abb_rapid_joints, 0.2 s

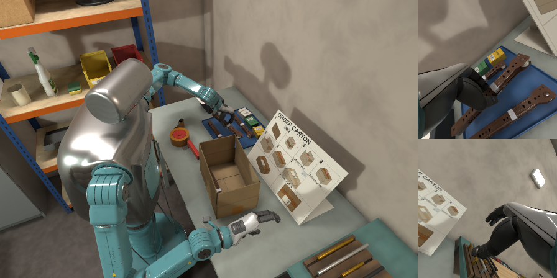R joints 8 38 3 127 30 -30 15, 549 -278 1011, 76 22 -60, 59 13 80, 70, tips 15 4 125, 21 89 125, 4 90 125. L joints 45 76 -50 118 43 -66 72, 478 393 863, -2 -8 -100, -91 -40 5, 18, tips 18 -31 124, 15 -65 124, 3 -63 125. Torso joints 269. Base. Camera 369 -682 1795, 1 72 -70, 100 -3 -2
T_ROB_R: MoveAbsJ [7.8,37.6,3.4,126.8,29.8,-30.0,14.6], vmax, fine, tool0;
T_ROB_R: g_MoveTo 70.5;
T_ROB_R: Set_thumb [15.2,4.1,124.5];
T_ROB_R: Set_index [21.2,89.5,125.0];
T_ROB_R: Set_middle [4.3,89.7,125.0];
T_ROB_L: MoveAbsJ [44.5,76.3,-49.9,117.6,42.6,-65.9,71.7], vmax, fine, tool0;
T_ROB_L: g_MoveTo 18.2;
T_ROB_L: Set_thumb [17.9,-30.6,123.9];
T_ROB_L: Set_index [15.4,-64.5,124.5];
T_ROB_L: Set_middle [2.9,-63.1,124.6];
Set_torso [268.5];
Set_base [0.0,0.0,0.0];

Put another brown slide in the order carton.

T_ROB_R: MoveAbsJ [7.8,37.6,3.4,126.7,29.8,-30.0,14.6], vmax, fine, tool0;
T_ROB_R: g_MoveTo 70.7;
T_ROB_R: Set_index [21.2,89.3,125.0];
T_ROB_R: Set_middle [4.3,90.4,125.7];
T_ROB_L: MoveAbsJ [48.7,78.1,-44.9,117.6,57.9,-64.1,67.4], vmax, fine, tool0;
T_ROB_L: g_MoveTo 3.4;
T_ROB_L: Set_thumb [17.0,-66.7,106.9];
T_ROB_L: Set_index [20.0,-39.9,114.7];
T_ROB_L: Set_middle [4.2,-52.2,119.7];
